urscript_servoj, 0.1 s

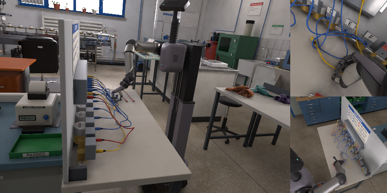R joints 99 -7 45 90 41 41 -40, 477 180 849, -1 34 -94, 100 4 0, 0, tips 15 32 91, 17 44 92, 5 36 62, -8 34 55. Torso joints 818. Base. Camera 679 1472 1352, -28 -90 -32, -96 26 10
servoj([1.7252, -0.1211, 0.7903, 1.5634, 0.7089, 0.7110, -0.6970])
rq_move(255)
set_thumb([0.015, 0.032, 0.091])
set_index([0.017, 0.044, 0.092])
set_middle([0.005, 0.036, 0.062])
set_ring([-0.008, 0.034, 0.055])
set_torso([0.818])
set_base([0.000, 0.000, 0.0000])

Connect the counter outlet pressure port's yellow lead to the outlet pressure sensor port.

servoj([1.7490, -0.0716, 0.7833, 1.6217, 0.6768, 0.7103, -0.6795])
set_thumb([0.015, 0.041, 0.086])
set_index([0.018, 0.035, 0.087])
set_middle([0.005, 0.036, 0.059])
set_ring([-0.008, 0.034, 0.053])
set_base([0.000, 0.000, 0.0001])
